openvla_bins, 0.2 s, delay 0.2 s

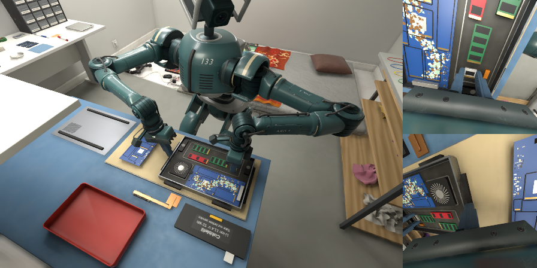R -122 73 756, 30 75 60, -87 -5 49, 0. L 122 118 719, 0 68 73, 40 -67 63, 25. Base. Camera 637, 0 -69 -73

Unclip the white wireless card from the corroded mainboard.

128 128 128 128 128 128 1 128 128 128 128 128 128 92 128 128 128
